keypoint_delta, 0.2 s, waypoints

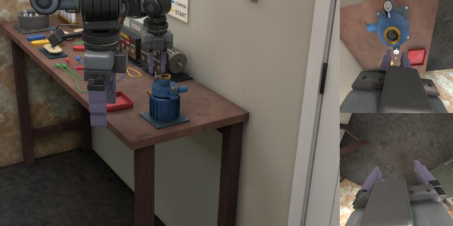R -119 448 980, 0 100 0, -8 0 -100, 94. L -33 644 1726, 0 100 0, -98 0 -18, 28. Base. Camera 1622, 1 42 91, 100 -1 0

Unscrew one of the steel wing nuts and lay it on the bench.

L500511500501500497499500503 B500500500
